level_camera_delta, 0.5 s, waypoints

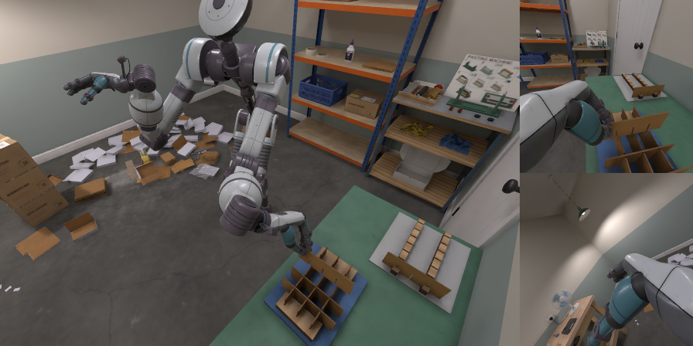R -703 351 853, -65 22 -73, -75 -7 65, 119, tips 21 -14 152, 30 130 154, 6 130 155. L 119 654 375, 43 84 -34, -64 2 -77, 0, tips 22 -47 152, 31 -65 154, 6 -67 154. Base. Camera 793, -2 67 74, 100 3 0

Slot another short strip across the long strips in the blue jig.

R500500501500500500500 L508522492504500504500t502484494i499512495m501504498 B500500500
